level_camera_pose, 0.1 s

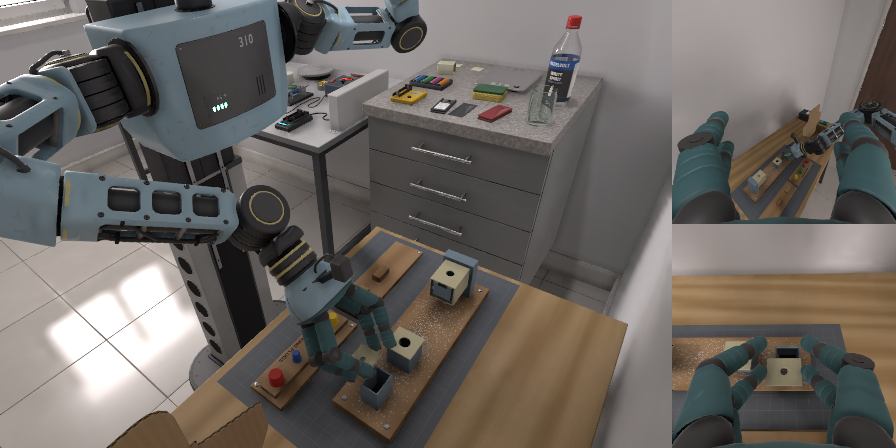R 8 450 331, 58 68 -44, -61 1 -79, 33, tips 18 -25 131, 19 25 131, -19 27 132, -19 -27 132. L 48 19 721, -2 9 -100, -100 -4 1, 112, tips 19 66 131, 19 -66 131, -19 -66 131, -19 66 131. Base. Camera 534, -4 59 81, 100 7 0
R502612333558568456439501421033t500500500i500500500m500500500r500500500 L512505430498509400400496501112t500500500i500500500m500500500r500500500 B500500500

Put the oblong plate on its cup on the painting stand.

R502613331558567455438500421034m500494498r500506499
